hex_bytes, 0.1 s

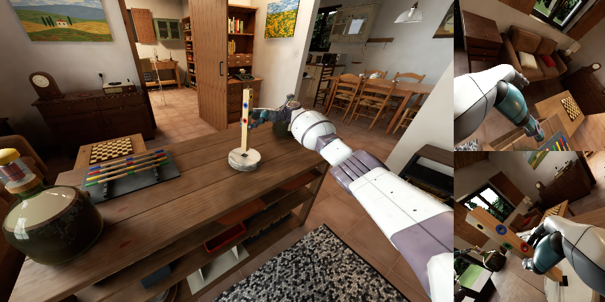R 96 315 712, -65 23 -73, -74 2 67, 24, tips 21 34 153, 33 78 155, 9 79 154. L -692 165 110, -2 51 86, 93 -31 21, 119, tips 21 14 152, 30 -130 154, 6 -130 154. Base. Camera 524, 0 55 84, 100 0 0

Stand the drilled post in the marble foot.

7D77FB80480B80B7F1ECD800800800800800800800800800800800800800800800000800800800800800800800800800800800800
